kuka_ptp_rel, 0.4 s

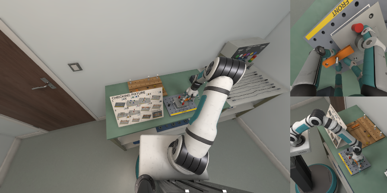R joints 25 45 96 -2 40 -38, 565 -241 72, -3 -2 -100, 97 25 -3, 29, tips 0 -24 146, 89 -29 145, 14 17 146, -13 18 145, -100 -32 140. Torso joints 774. Base. Camera 16 185 861, 59 0 -81, 0 -100 0

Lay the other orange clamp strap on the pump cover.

PTP_REL {A1 -3.18, A2 -4.67, A3 1.60, A4 0.78, A5 3.27, A6 -1.33}
GRIP(32.0)
SET_index({index_x 13.8, index_y -4.5, index_z -8.9})
SET_middle({middle_x 1.1, middle_y 2.2, middle_z 0.0})
SET_ring({ring_x -0.7, ring_y 2.0, ring_z 1.3})
SET_little({little_x -9.6, little_y -3.2, little_z -8.7})
